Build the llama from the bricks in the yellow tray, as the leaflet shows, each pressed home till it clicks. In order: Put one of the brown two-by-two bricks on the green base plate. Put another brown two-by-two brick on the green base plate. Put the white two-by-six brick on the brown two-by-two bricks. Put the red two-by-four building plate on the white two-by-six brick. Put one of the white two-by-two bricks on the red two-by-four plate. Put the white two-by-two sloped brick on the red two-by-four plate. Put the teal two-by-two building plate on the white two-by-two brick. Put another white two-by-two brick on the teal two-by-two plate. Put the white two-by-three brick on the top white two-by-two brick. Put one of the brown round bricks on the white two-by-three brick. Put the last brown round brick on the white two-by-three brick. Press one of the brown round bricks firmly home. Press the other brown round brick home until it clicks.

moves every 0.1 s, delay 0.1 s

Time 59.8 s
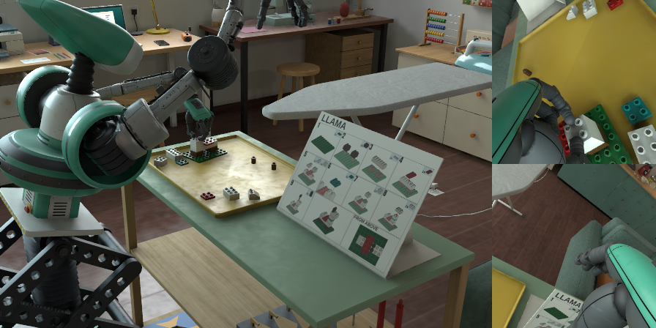C523 R524563656500600500589500546096t515488623i521606624m504606625r487607622l472604602e485574586 L464674730497600498431499572008t518470607i518438608m507455563r490457555l478459551e371636731

L502487496t500503500i500497500
L506479490500502499500t499507501i499493500m500501504r500502504l500501503
L515484475500506499500t499509501i499490500m500502507r500501503
L524495459500510500500m500502507r500502506l501502506
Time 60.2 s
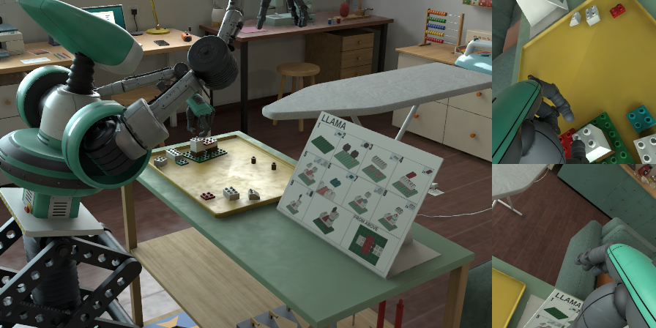C523 R524563656500600500589500546096t515488623i521606624m504606625r487607622l472604602e485574586 L466669728498600498432500573016t517475608i518432608m507456565r490458558l478459552e372635731

L529504451500511500500t500503499i499496500m500500506r500501504
L531507450500511499500m500499504l500500503e533507493
L530508450501512499500m500499503r500500502l500500502e535506491
L530508450501512499500r500500502e537506488
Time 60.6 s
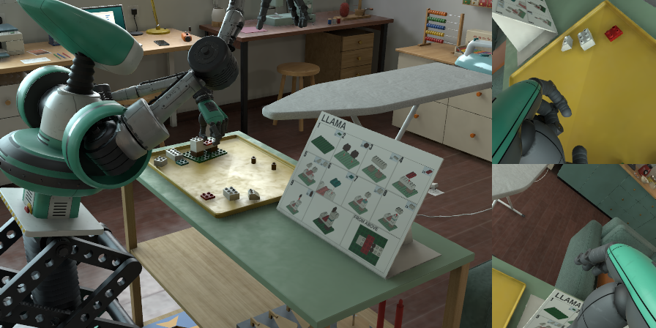C523 R524563656500600500589500546096t515488623i521606624m504606625r487607622l472604602e485574586 L477670708498600499444500583024t517480607i517426608m507457573r490459562l478461557e383638729

L530508450500512499500r500500502e538506485
L531508451500511499500r500500502l501500501
L530508450500511499500r500500502
L530508450500511499500
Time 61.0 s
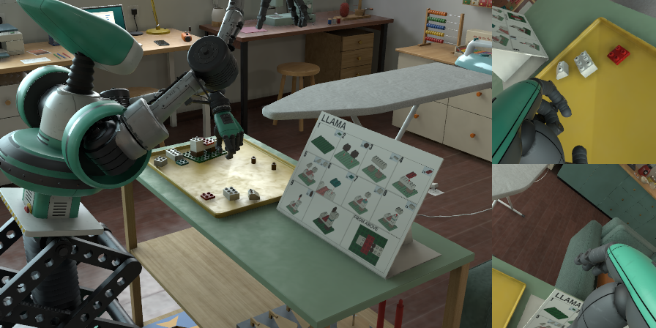C523 R524563656500600500589500546096t515488623i521606624m504606625r487607622l472604602e485574586 L489674687499600500459500591024t517480607i517426608m507456574r490459565l479461559e399640722

L530508450500512498500
L530508451501512498500
L529508451501511499500e538495467
L528507453500511499500e536493465
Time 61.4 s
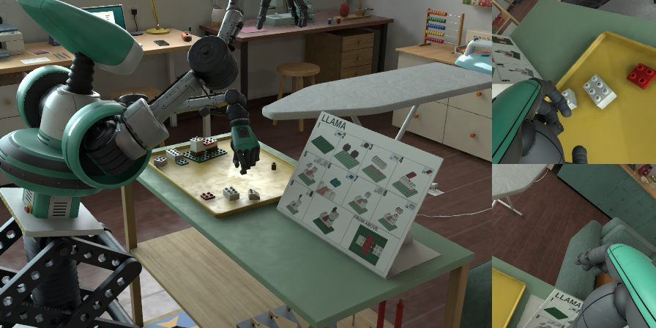C523 R524563656500600500589500546096t515488623i521606624m504606625r487607622l472604602e485574586 L501677667500600500475500597024t517480607i517426608m507456574r490459566l479461559e416641711

L524507460500509499500
L519506469500507499500
L511502483500504499500
L503500493
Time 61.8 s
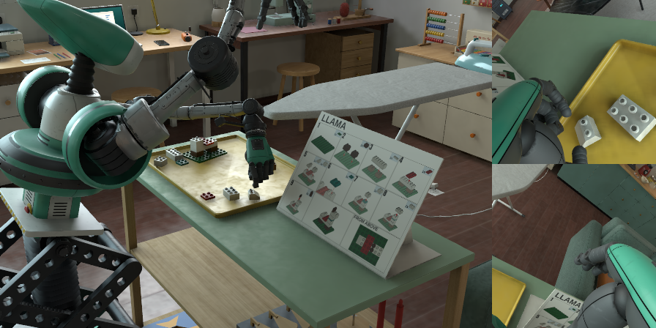C523 R524563656500600500589500546096t515488623i521606624m504606625r487607622l472604602e485574586 L510680652500600501487499599024t517480607i517426608m507456574r490459566l479461559e429638697

hold
hold
L499508501500500499500
L499516500
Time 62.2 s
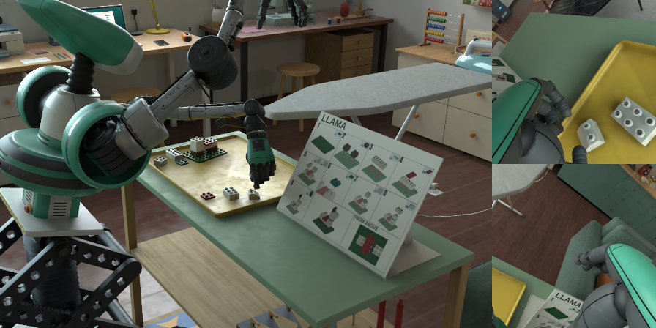C523 R524563656500600500589500546096t515488623i521606624m504606625r487607622l472604602e485574586 L510680651501600501487500599024t517480607i517426608m507456574r490459566l479461559e430638695

L499520500
L499517500
L499512500
L500506500
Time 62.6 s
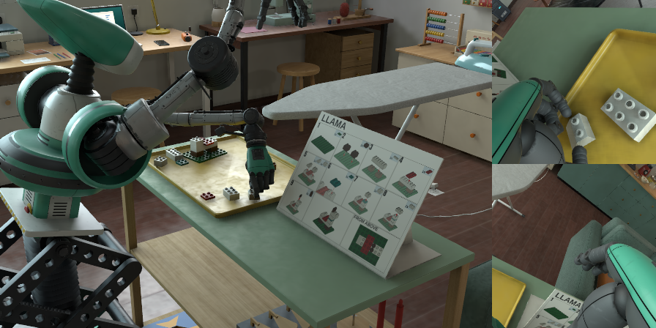C523 R524563656500600500589500546096t515488623i521606624m504606625r487607622l472604602e485574586 L510687651502600500487500599024t517480607i517426608m507456574r490459566l479461559e429641695

hold
L500500500
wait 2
Lt500494499i500506500
Lt501489499i501511500
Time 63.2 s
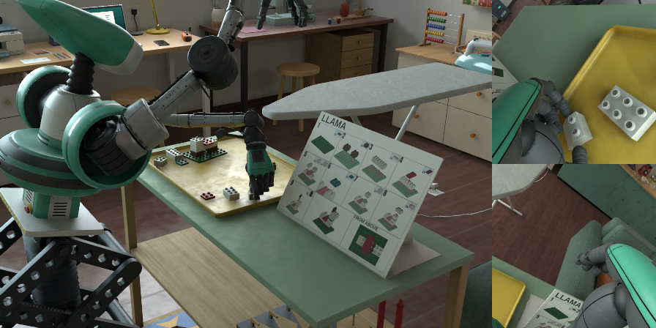C523 R524563656500600500589500546096t515488623i521606624m504606625r487607622l472604602e485574586 L510688651502600501487500599024t517480607i517427608m507456574r490459566l479461559e429642694

Lt500494498i501505498m500500499r500500499
Lt501488495i502510494m500500497r500500497l500500498
Lt502480491i504518489
Lt502478491i504520490m500500497r500500497l501500497
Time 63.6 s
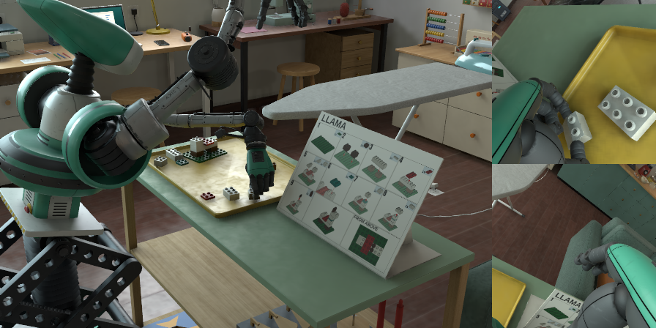C523 R524563656500600500589500546096t515488623i521606624m504606625r487607622l472604602e485574586 L510688651502600501487500599015t517474606i517432607m507456572r490459564l479461558e429642694

L500498500t502477490i504522489m500500497r500500497
L500496500m500500497l501499498
L499491502500499499500t502477489i504522488m500500497r500500497l500500498
L497483505m500500497l500500498
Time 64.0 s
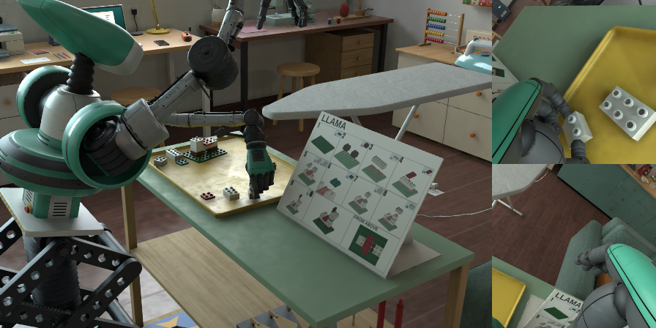C523 R524563656500600500589500546096t515488623i521606624m504606625r487607622l472604602e485574586 L510688651502600501487500599015t518473607i517432608m507456568r490460561l479460555e429642694

L492479517500496500500
L486480534500493501500t502477488m500500497r500499497l500499498e481495528
L481485548500490501500e472497536
L478489553499489500500e468499535
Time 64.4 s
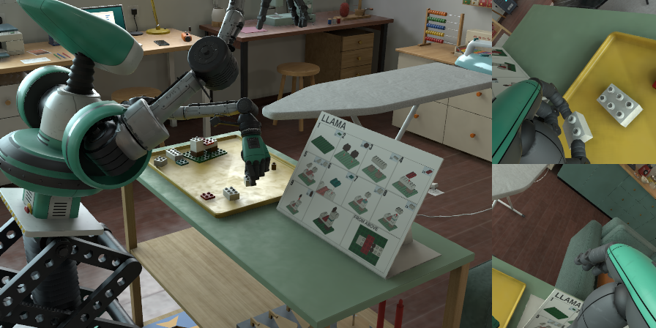C523 R524563656500600500589500546096t515488623i521606624m504606625r487607622l472604602e485574586 L506680661502600501480499598015t518473607i517431608m507456565r490459558l479460553e425640701

L478492554499489500500m500499498r499499499l500499499e467501531
L478492554500489500500e467499527
L478493553500489501500e469498524
L478492553500489501500r500499499l500499499e469496521
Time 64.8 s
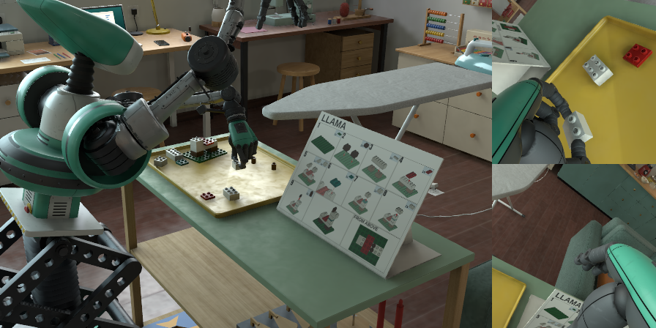C523 R524563656500600500589500546096t515488623i521606624m504606625r487607622l472604602e485574586 L498677683502600501465500594015t518473607i517431608m507455562r490458557l478459552e411640715

L478493553500490501500
L478492554500490500500
L477493554500490501500
L478492553500489501500
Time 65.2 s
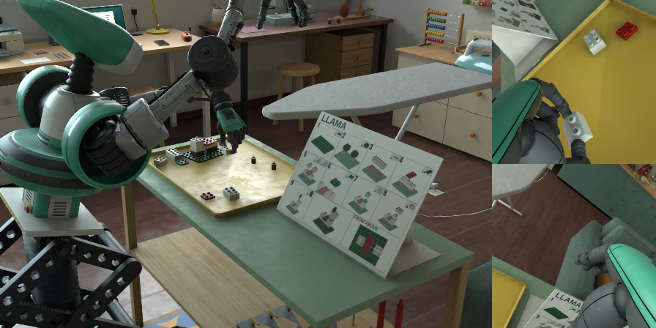C523 R524563656500600500589500546096t515488623i521606624m504606625r487607622l472604602e485574586 L490674702502600500453501588015t518473607i517431608m507455562r490457556l478458551e399639723

L478492553500489501500
L478492553500489500500e479490510
L478494552500489500500
L480496551500490500500
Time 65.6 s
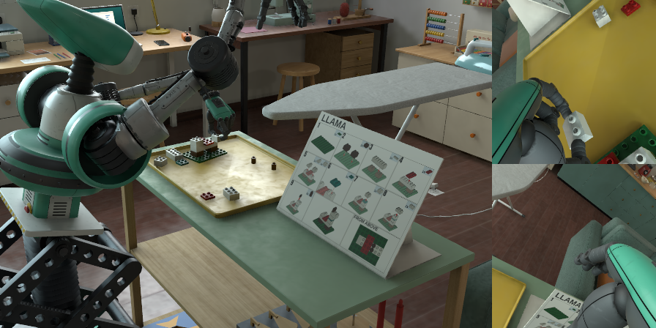C523 R524563656500600500589500546096t515488623i521606624m504606625r487607622l472604602e485574586 L481671727501600500438501579015t518473607i517431608m507455562r490457556l478458551e389636727

L484503540500492501500
L490511525500494500500
L496514511501496500500
L499509504
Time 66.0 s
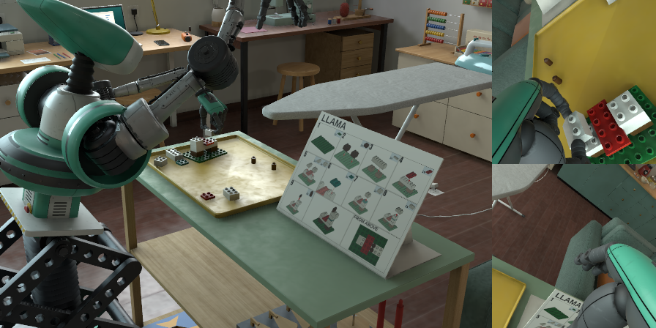C523 R524563656500600500589500546096t515488623i521606624m504606625r487607622l472604602e485574586 L475673742501600500430501571015t518473607i517431608m507455562r490457556l478458551e385635729

L500502500
hold
hold
hold
L499502500500501502500
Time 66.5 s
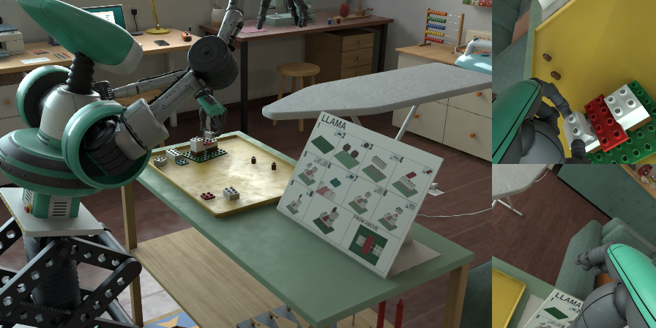C523 R524563656500600500589500546096t515488623i521606624m504606625r487607622l472604602e485574586 L475675742501600501430500571015t518473607i517431608m507455562r490457556l478458551e384636729

L499504500501502503500
L499504499
L499503499
L499502499
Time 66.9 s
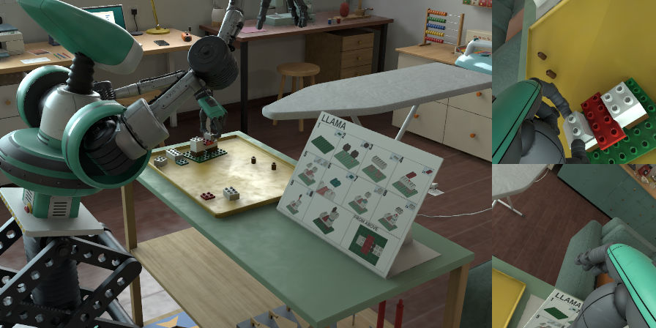C523 R524563656500600500589500546096t515488623i521606624m504606625r487607622l472604602e485574586 L475676742498600502431497572015t518473607i517431608m507455562r490457556l478458551e386636729

L499502499
L499503500
L500504500
L500507500
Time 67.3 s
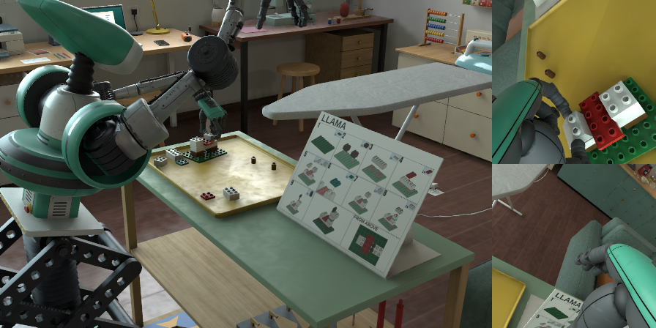C523 R524563656500600500589500546096t515488623i521606624m504606625r487607622l472604602e485574586 L475677742499600502431498572015t518473607i517431608m507455562r490457556l478458551e385636729

L500509500
L500511500
L500511500
hold
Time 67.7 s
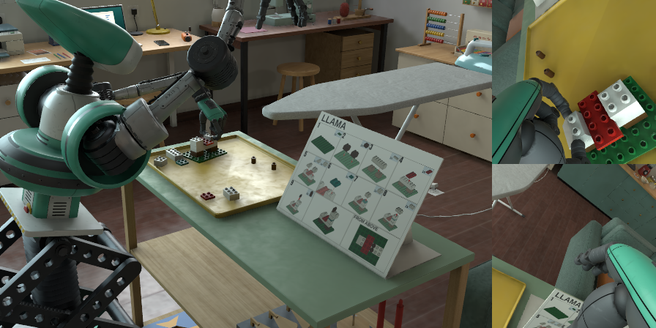C523 R524563656500600500589500546096t515488623i521606624m504606625r487607622l472604602e485574586 L475678742499600502431498572016t518474606i517432607m507455562r490457556l478458551e385637728

hold
L499507501
L499503501
L499500501
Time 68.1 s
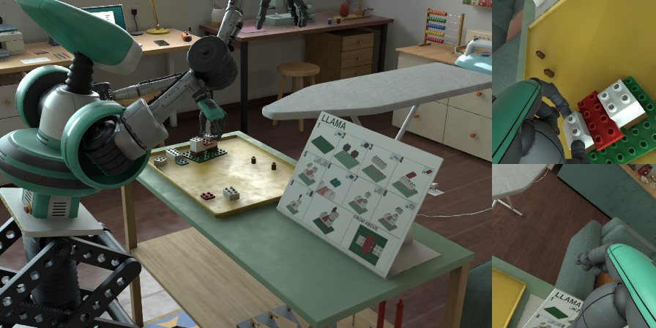C523 R524563656500600500589500546096t515488623i521606624m504606625r487607622l472604602e485574586 L475678742499600502431498572016t518474606i518432607m507455562r490457556l478458551e385637728

L499498500
L499497500
hold
L500498500
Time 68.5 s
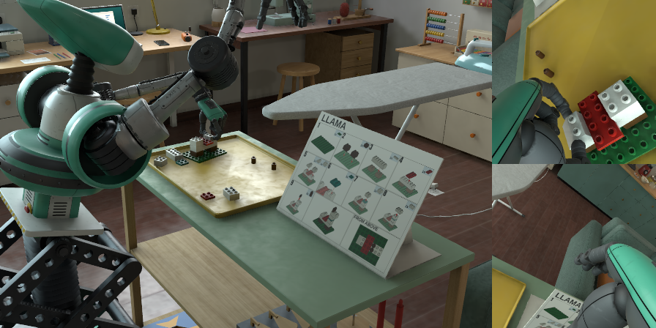C523 R524563656500600500589500546096t515488623i521606624m504606625r487607622l472604602e485574586 L475678742498600502431498572016t518474607i518432607m507455562r490457556l478458551e385637729

hold
hold
L500500500t500482491i503517492
L500501500t500493498i501506498
Lt500501500i500499500
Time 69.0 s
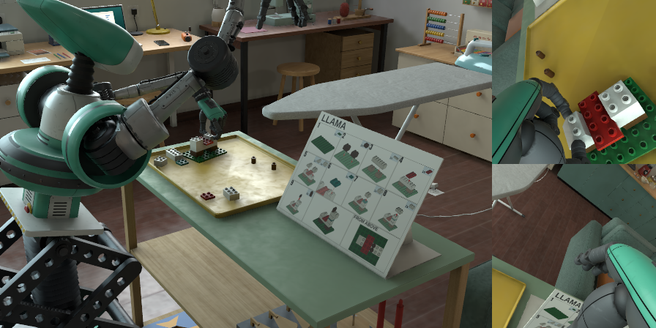C523 R524563656500600500589500546096t515488623i521606624m504606625r487607622l472604602e485574586 L475677742498600502431498572015t518474607i518432607m507455562r490457556l478458551e385636728

L499499499t500502500
L499498499t500503500i499498500
L500496500t500503500i500498500
L499488499500502500500t500503500i500497500
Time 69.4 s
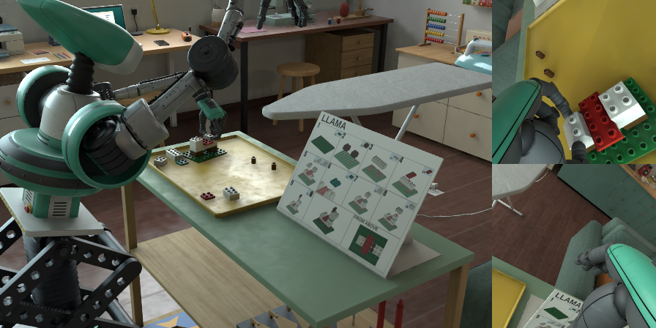C523 R524563656500600500589500546096t515488623i521606624m504606625r487607622l472604602e485574586 L474677742498600502431498572018t518476607i517430608m507455562r490457556l478458551e385636729

L497481496500505500500m500501503r500501502l500501501
L493481492500511500500t499501500i499498500m500501507r500502506l501503503
L491487489499516500500m500502507r500501505l501502506e502493501
L489492487499519500500m500500506l501502505
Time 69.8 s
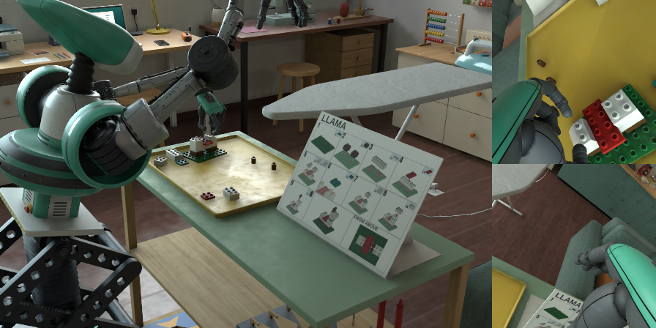C523 R524563656500600500589500546096t515488623i521606624m504606625r487607622l472604602e485574586 L473671740499600502436498577022t517479607i517427608m507456566r490459558l478459552e385635729

L488496486500520501500m500500505r500500502l500500502
L488497485500521501500r500500502l500500502
L488498485500520500500r500500502
L488498485499520500500m500500501r500500502
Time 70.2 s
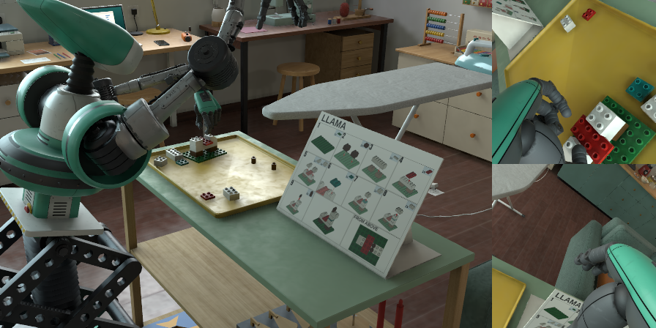C523 R524563656500600500589500546096t515488623i521606624m504606625r487607622l472604602e485574586 L469669736499600502457498590023t517479607i516427608m507457573r490459562l478461556e386633729

L487499485499520501500r500500502l501500502
L488499485499520501500r500500502
L487499485500520501500
L488499485500520500500r500501501
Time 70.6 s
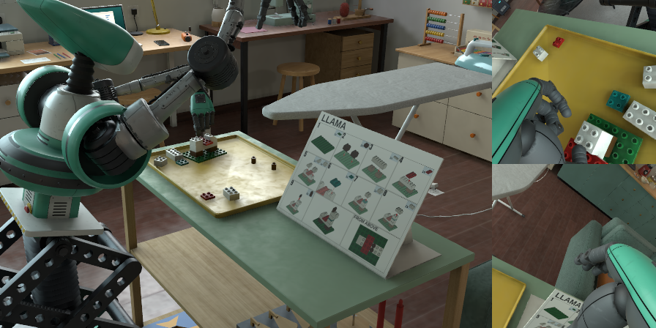C523 R524563656500600500589500546096t515488623i521606624m504606625r487607622l472604602e485574586 L464669729500600501487499599022t517479607i516427608m507457574r490459565l479461559e387634729

L488499485500520500500e499495502
L488500485499520501500e498489503
L487501486499520501500e497487503
L488503486499520500500e498486503
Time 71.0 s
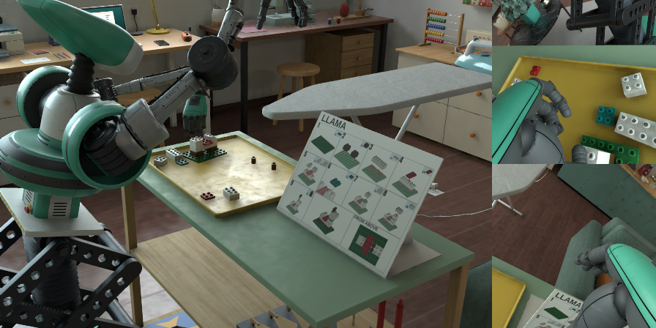C523 R524563656500600500589500546096t515488623i521606624m504606625r487607622l472604602e485574586 L459668724500600502512498599022t517479607i516427608m507457574r490460566l479461560e387632729

L489505486500519500500e499489502
L490508487500519500500e501490502
L492511489499520501500e503492500
L494515493499520501500e507494499
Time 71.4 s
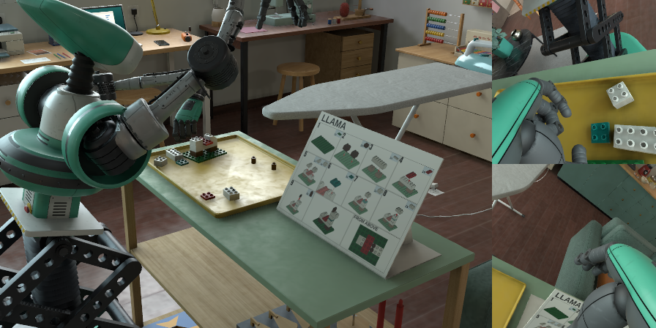C523 R524563656500600500589500546096t515488623i521606624m504606625r487607622l472604602e485574586 L454671717501600501543498590022t517479607i516427608m507457574r490460566l479461560e386627730

L497517496499520500500e510492499
L499519498500520500500e511491498
L500517499500518500500e512491498
L500510499500512500500e508494498
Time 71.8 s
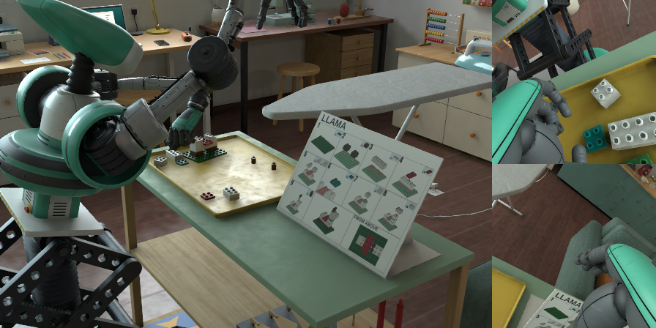C523 R524563656500600500589500546096t515488623i521606624m504606625r487607622l472604602e485574586 L452678715500600500566499575022t517479607i516427608m507457574r490460566l479461560e389624730

L500504500
hold
hold
L500508500t500497500i500503500
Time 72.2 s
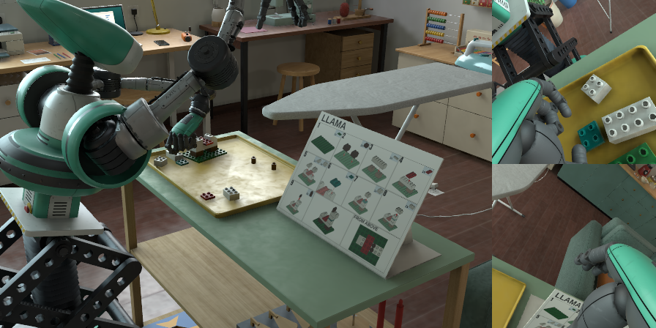C523 R524563656500600500589500546096t515488623i521606624m504606625r487607622l472604602e485574586 L452680715500600500574499567022t517479607i516427608m507457574r490460566l479461560e391623729

L500516500t501495500i501505500
L500520500499500500500i501505500
L500518500t500497500
L500512500i500502500
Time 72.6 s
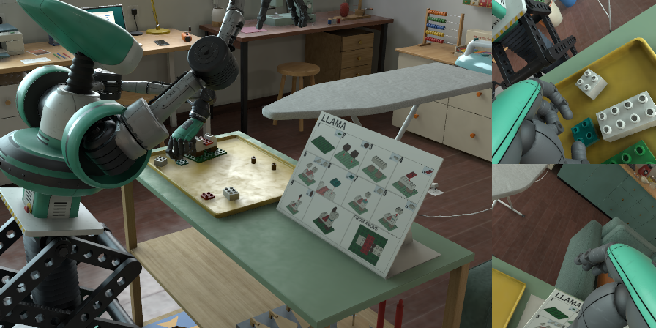C523 R524563656500600500589500546096t515488623i521606624m504606625r487607622l472604602e485574586 L452685715500600500574500567017t517476607i517430608m507457574r490460566l479461560e392625729

L499506500t500499498i501505498m500500499r500500499l500500499
Lt500501500i500501500m500499500r500499500l500501500
Lt500498499i500503499r500500499l500500499
Lt500500501i499498501r500500501l500500501
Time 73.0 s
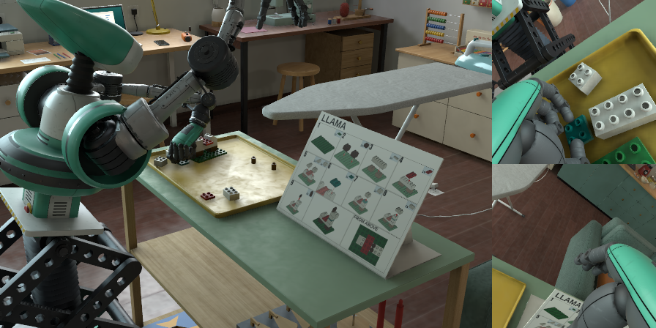C523 R524563656500600500589500546096t515488623i521606624m504606625r487607622l472604602e485574586 L452689715501600499574500567013t517474606i518435607m507456574r490460566l479461559e392627729

hold
Lt500498500i500502501
Lt500495500i500504500
Li500501500
Lt500498499i500502499l500500499
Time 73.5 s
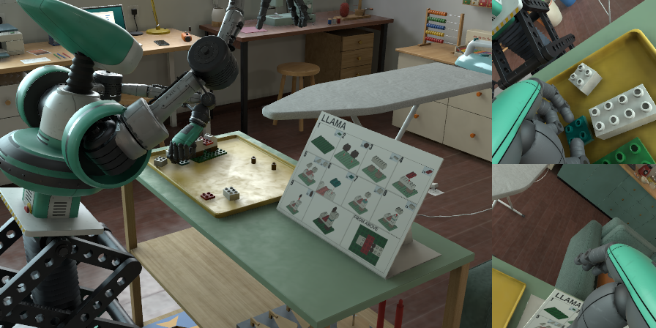C523 R524563656500600500589500546096t515488623i521606624m504606625r487607622l472604602e485574586 L452689716501600499574500567011t517472607i517435608m507456574r490460566l479461560e392626729

Lt501496498i501505498m500500498r500500498l500500498
Lt501493496i501508496m500500497r500500497l501500497
Lm500500497r500500497
L500498499t501493498i501506498m500500497r500500497l501499497
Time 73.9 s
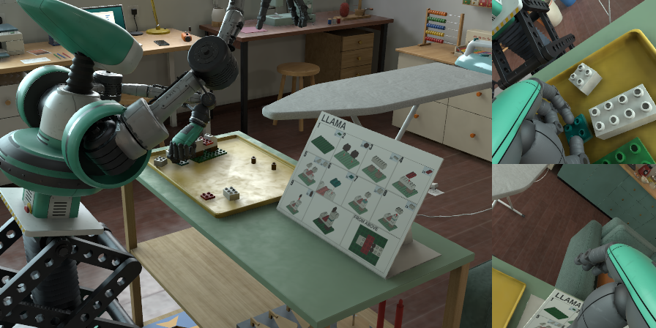C523 R524563656500600500589500546096t515488623i521606624m504606625r487607622l472604602e485574586 L452689715501600499574500567008t518469606i518437607m507456571r490460564l479461558e392627729

L500495499t501494498i501505498m500500497r500500497
L500488500500498500500t500497499i500503499m500500497r500500497l500500498
L500483500500495500500t500498499m500500497r500500497l500500498
L500482500500489500500m500500497l500500498
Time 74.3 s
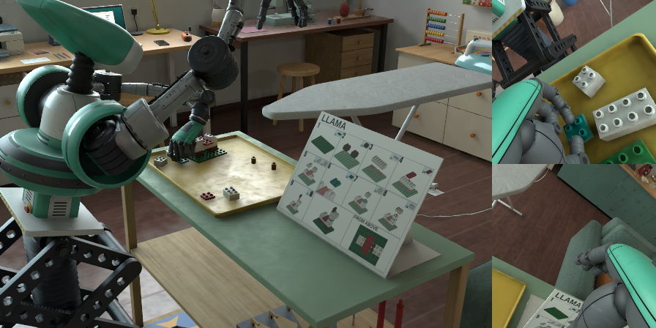C523 R524563656500600500589500546096t515488623i521606624m504606625r487607622l472604602e485574586 L452686715501600500573500569008t518469606i518437607m507456568r490460560l479460555e392626729

L500484500500483500500r500499498l500499498e489492504
L500485500500480500500
L500486501500480500500
L500486501500480500500r499499499
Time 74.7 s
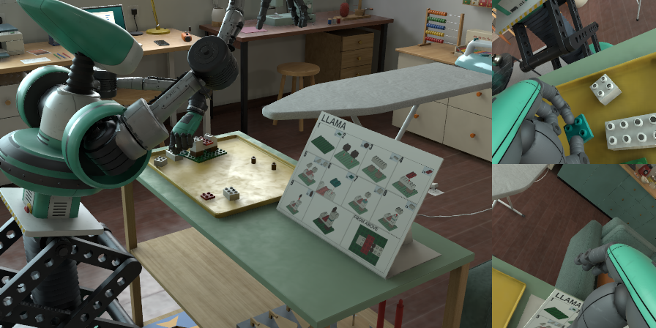C523 R524563656500600500589500546096t515488623i521606624m504606625r487607622l472604602e485574586 L452679715500600500555500584008t518469606i518437607m507456565r490459558l479459553e388623730

L500486502500479500500t500497498m500499499
L501486502500479500500t500496498i501504499r500499499l500499499
L502487504500480500500i501505499m500500499r500499499
L504488505500480499500i501505498m500500499
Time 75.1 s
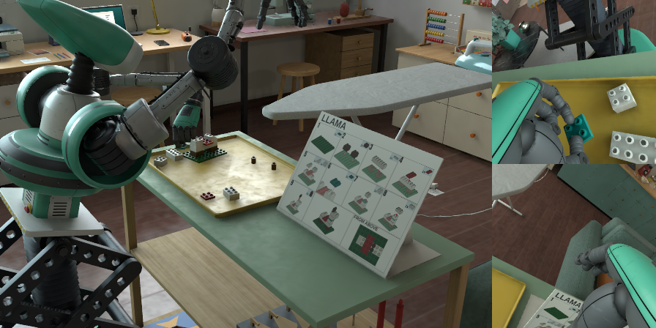C523 R524563656500600500589500546096t515488623i521606624m504606625r487607622l472604602e485574586 L453674716500600500528500596008t518469606i518437608m507455564r490458557l478459552e382622732

L505489507500480499500m500500499r500499499
L506490508499480500500t500495498e488494501
L506492509499479500500m500500499
L507494510500479500500l500500499
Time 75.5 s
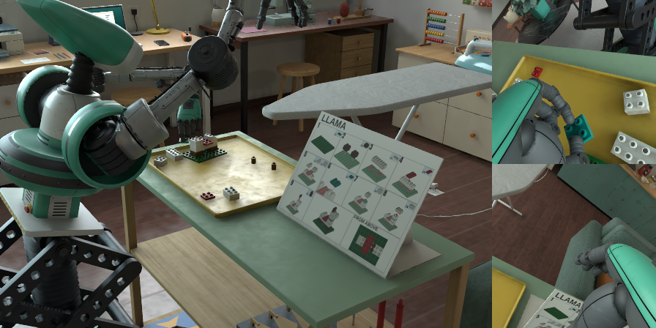C523 R524563656500600500589500546096t515488623i521606624m504606625r487607622l472604602e485574586 L455670719500600500500500600008t518469606i518437608m507455563r490457556l478458551e377621733

L507496510500480500500i501506497
L508497511500480499500
L507498511501480499500t500494497i501507497
L507499511501480500500t500493497
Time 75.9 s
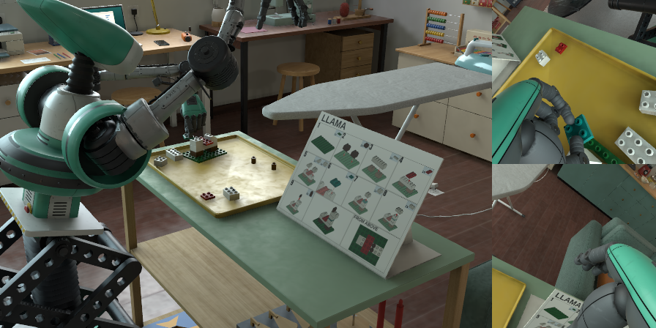C523 R524563656500600500589500546096t515488623i521606624m504606625r487607622l472604602e485574586 L458668724500600500471500596008t518469606i518438608m507455563r490457556l478458551e374620733

L508499511500480500500
L508499511500479499500
L508500511500480499500i501508496e490496500
L506503510500481500500
